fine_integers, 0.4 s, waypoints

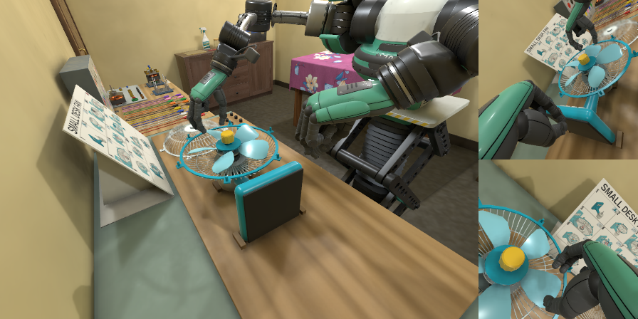R 592 -155 991, 0 -1 -100, 100 5 0, 44, tips 15 17 124, 24 76 126, 6 77 126, -10 41 66, -21 39 59. L 526 147 1036, 15 -19 -97, -63 74 -24, 0, tips 15 -40 124, 17 -52 125, 6 -44 68, -10 -41 60, -21 -40 55. Base. Camera 773 372 1246, -36 -74 -57, -87 48 -9
59192,-15464,99115,21580,22697,-141,4406,1476,1724,12450,2403,7597,12573,642,7662,12555,-973,4059,6565,-2139,3894,5939,52610,14737,103631,-10557,28568,-3604,0,1462,-4021,12361,1738,-5177,12521,630,-4398,6796,-951,-4084,6023,-2103,-3990,5460,0,0,0

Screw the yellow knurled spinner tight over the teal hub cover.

59231,-15924,97962,21490,22793,-150,4409,1441,1633,12476,2406,7590,12576,637,7697,12555,-975,4063,6581,-2099,3923,5950,52624,14786,103605,-10558,28568,-3603,0,1523,-4281,12280,1811,-4876,12420,631,-4405,6799,-962,-4109,6021,-1992,-3924,5507,3,5,0
